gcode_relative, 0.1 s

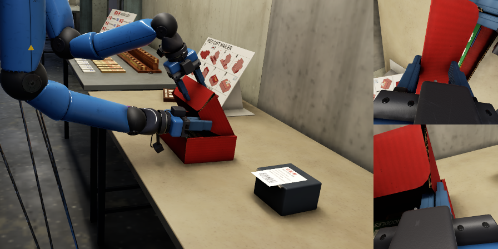R 549 -129 116, 100 0 -9, -1 -100 -5, 6. L 541 -33 193, 51 6 -86, -85 -7 -52, 52. Base. Camera 66 -1172 503, 35 88 -32, 93 -35 8

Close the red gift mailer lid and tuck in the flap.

T1 G91 G1 X0.0 Y0.0 Z0.0 A0.0 B0.0 C0.0 S30.3
T2 G91 G1 X0.0 Y0.0 Z0.0 A0.1 B0.1 C0.0 S11.9
